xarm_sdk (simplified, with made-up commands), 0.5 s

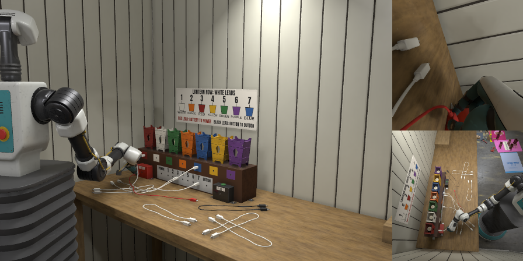R 689 -148 37, 64 -19 -75, 49 85 21, 1, tips 15 36 124, 16 57 126, 6 45 62, -10 43 56, -22 42 51. Base. Camera -1013 -851 530, 97 21 -14, 21 -98 0
arm.set_servo_cartesian([689.1, -148.2, 37.1, 164.7, 39.1, 140.1])
arm.set_gripper_position(7)
arm.move_thumb(15.0, 35.6, 124.2)
arm.move_index(15.8, 57.4, 125.9)
arm.move_middle(6.5, 45.3, 62.2)
arm.move_ring(-10.1, 43.0, 56.0)
arm.move_little(-22.0, 41.9, 51.0)
base.move(0.0, 0.0, 0.0)

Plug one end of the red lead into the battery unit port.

arm.set_servo_cartesian([693.9, -150.5, 40.1, 164.4, 38.5, 139.9])
arm.set_gripper_position(0)
arm.move_thumb(15.9, 48.3, 120.3)
arm.move_index(17.8, 44.3, 121.7)
arm.move_middle(6.4, 45.3, 63.0)
arm.move_ring(-10.3, 43.2, 56.0)
arm.move_little(-21.5, 41.5, 51.3)
base.move(0.0, -0.2, 0.0)
